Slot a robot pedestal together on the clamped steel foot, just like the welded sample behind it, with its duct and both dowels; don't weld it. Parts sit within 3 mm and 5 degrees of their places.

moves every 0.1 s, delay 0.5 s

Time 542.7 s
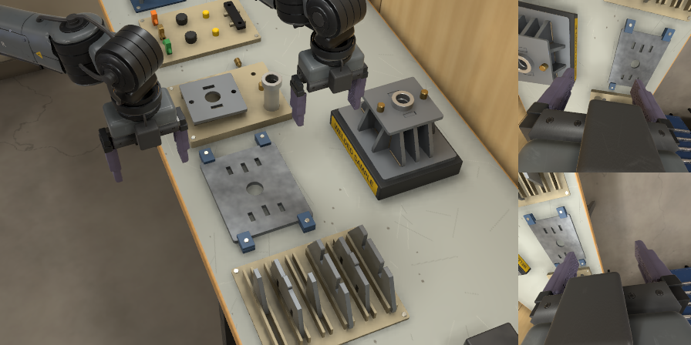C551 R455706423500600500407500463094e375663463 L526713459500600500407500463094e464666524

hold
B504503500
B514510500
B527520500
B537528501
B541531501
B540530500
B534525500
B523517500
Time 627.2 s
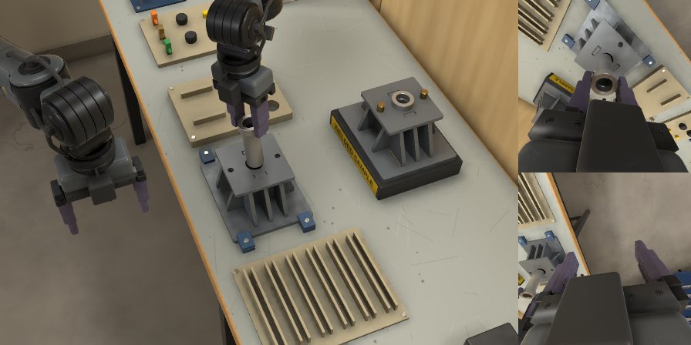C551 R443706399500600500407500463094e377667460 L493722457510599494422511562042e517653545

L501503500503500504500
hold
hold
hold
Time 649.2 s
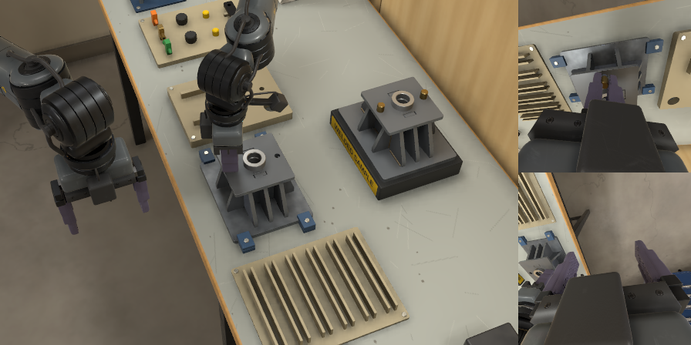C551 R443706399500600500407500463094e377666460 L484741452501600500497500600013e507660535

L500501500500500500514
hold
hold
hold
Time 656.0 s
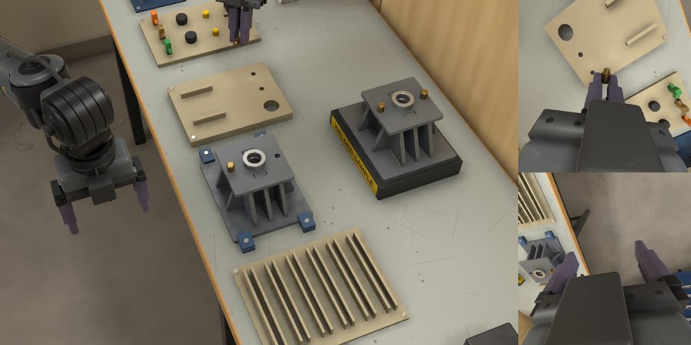C551 R443706399500600500407500463094e377666460 L488738531490592462414511550013e544618563

L510497461474536477500
L510497460473533475500
L509496460472531473500
L509496461471529471500
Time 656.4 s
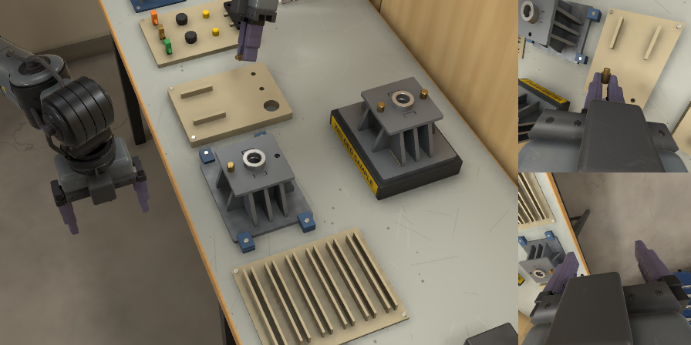C551 R443706399500600500407500463094e377666460 L492735511479577439474556579013e549620558

L510496461470526470500
L510496461469523469500
L510496461469521467500
L510496462469518466500
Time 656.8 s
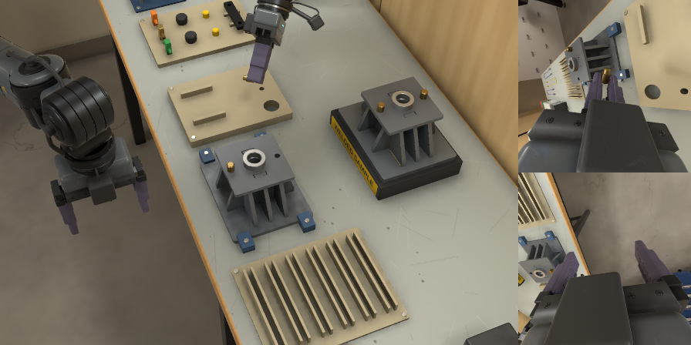C551 R443706399500600500407500463094e377666460 L496734495472560425529580553013e550625551

L510497464470514467500
L509498468472510470500
L507501473476507475500
L506505478482505480500
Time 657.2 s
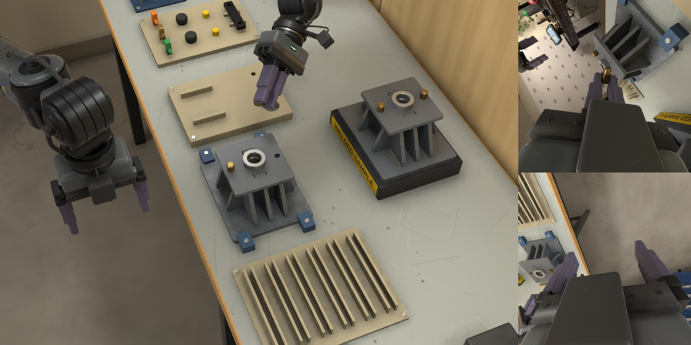C551 R443706399500600500407500463094e377666460 L501732476465534413579560491013e548634545

L504508484488502487500
L503509491493501493500
L500508497
L501506499499500499500
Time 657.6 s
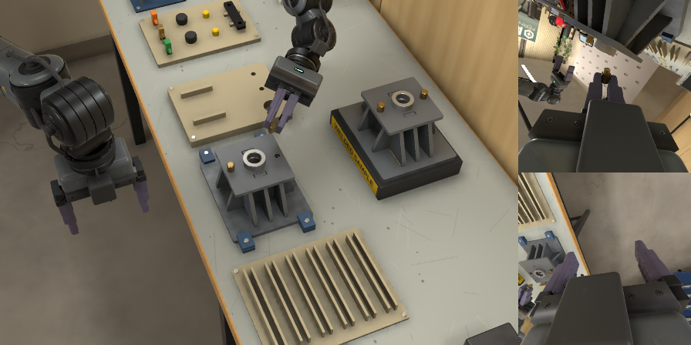C551 R443706399500600500407500463094e377666460 L504732464462515409592518465013e541644537

L501504500
L500502500
L500501500
hold
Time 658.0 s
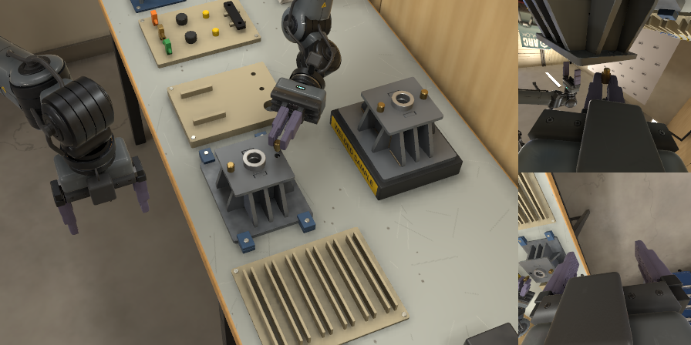C551 R443706399500600500407500463094e377666460 L505735459461509408592501461013e534651533

hold
L499501500
L499503500
L499504500
L500503500
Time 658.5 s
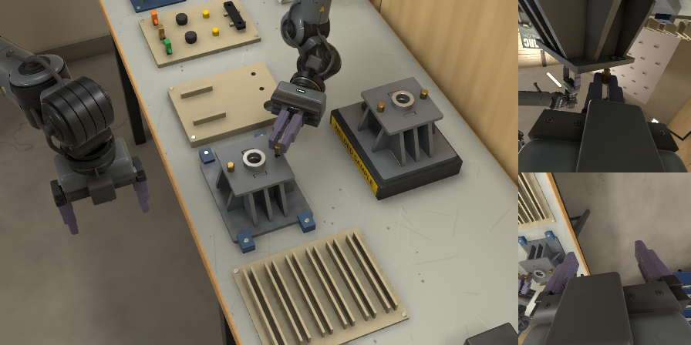C551 R443706399500600500407500463094e377666460 L505736459461509408592501461013e533652533

L501503500
L500504500
L499504500
L500504500
L500503500
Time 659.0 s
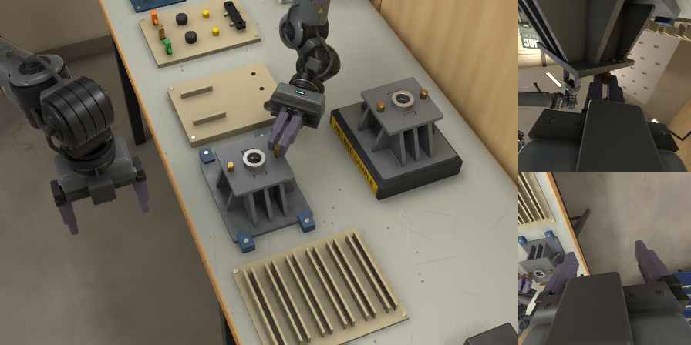C551 R443706399500600500407500463094e377666460 L505738459461508408592501461013e531653532

L500502500
hold
hold
L500501500501500500512
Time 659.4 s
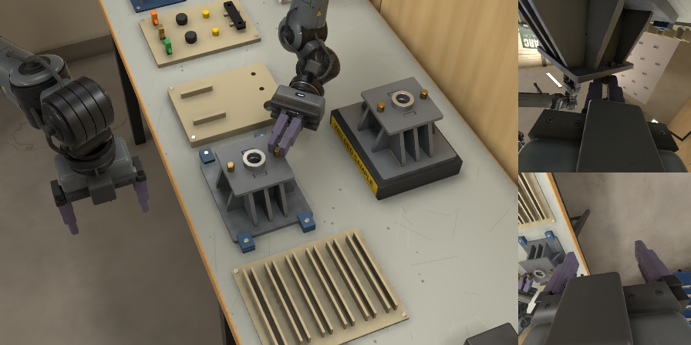C551 R443706399500600500407500463094e377666460 L505739459461509408592501461013e529654532

hold
hold
hold
hold
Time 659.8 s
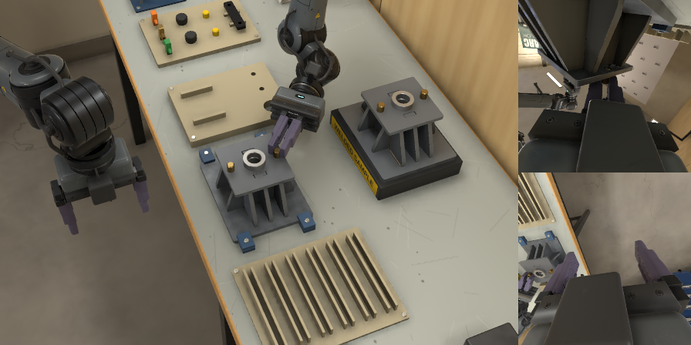C551 R443706399500600500407500463094e377666460 L505740459461508408592501461013e528655532

hold
hold
hold
L502498503
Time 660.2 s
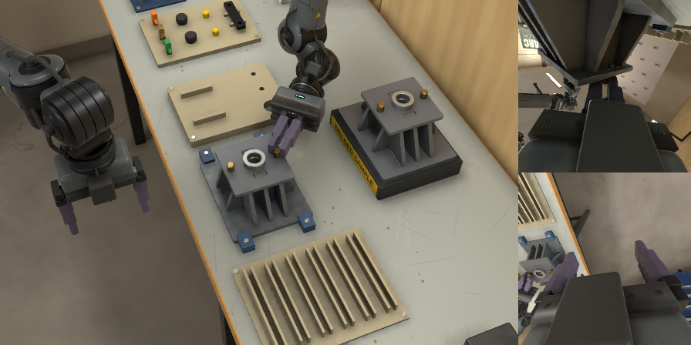C551 R443706399500600500407500463094e377666460 L505740459461509408592501461024e528655532

L503495507
L504490511
L505483512
L506474513
L506466513499500500540
L505461511499500500540
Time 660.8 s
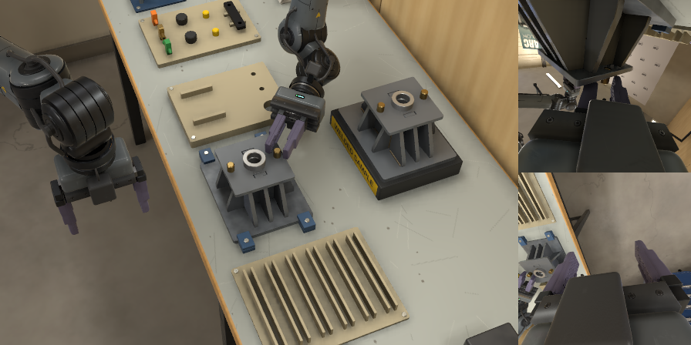C551 R443706399500600500407500463094e377666460 L506739460461509408592501461025e529654533

L503461509500500500540
L503469506500500500540
L502480504499500500540
L500490502499501500540
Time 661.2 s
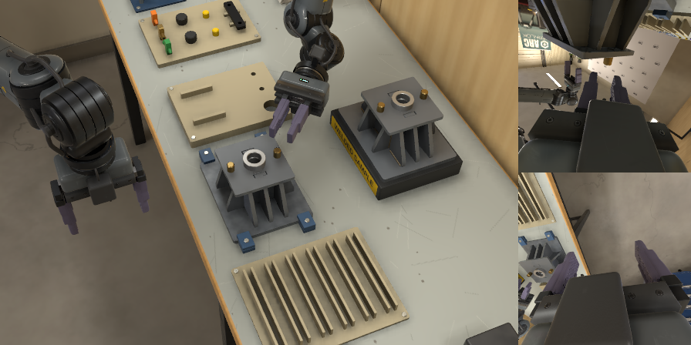C551 R443706399500600500407500463094e377666460 L508728466461509408592501461025e541644538

L499497500500501500529
hold
hold
L500500500
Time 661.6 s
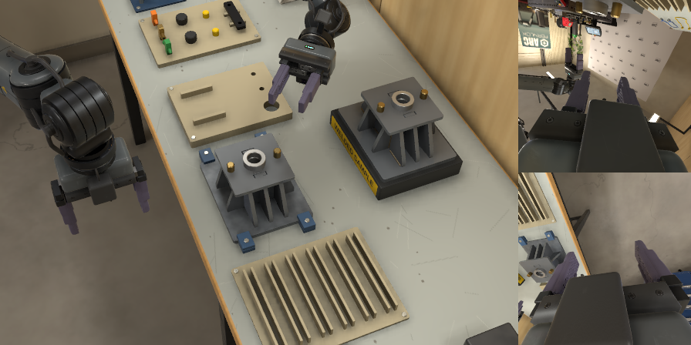C551 R443706399500600500407500463094e377666460 L509715469462509408592500462065e551633541

hold
hold
hold
hold
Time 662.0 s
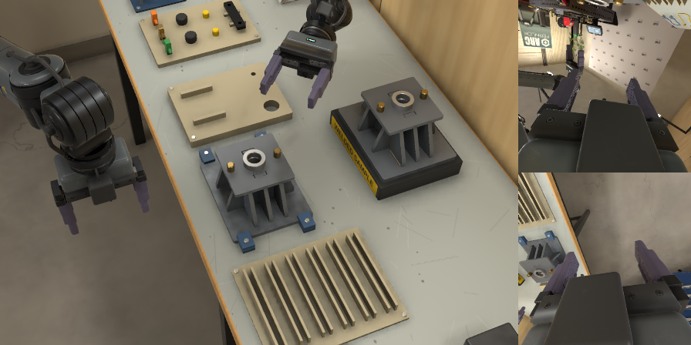C551 R443706399500600500407500463094e377666460 L509714469461509408592500461094e552632541

hold
hold
hold
hold
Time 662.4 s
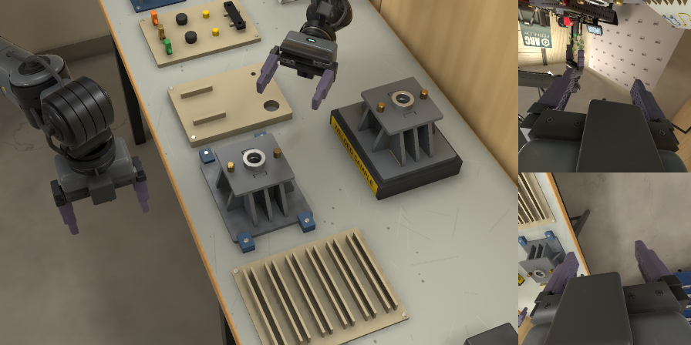C551 R443706399500600500407500463094e377666460 L509714469461509408592500461094e552632541

hold
hold
hold
hold
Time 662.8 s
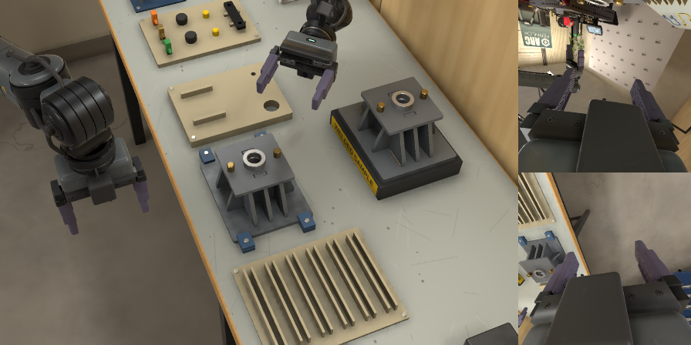C551 R443706399500600500407500463094e377666460 L509714469461509408592500461094e552632541

done
